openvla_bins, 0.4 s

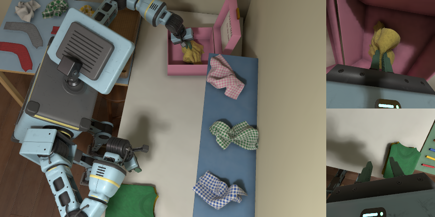R -114 240 1475, 27 45 85, 36 77 -52, 49. L 139 -335 1854, 41 40 82, -91 17 37, 8. Base. Camera 2399, -1 -44 -90

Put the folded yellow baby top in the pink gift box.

128 128 128 128 128 128 114 115 134 140 128 113 135 16 128 128 128
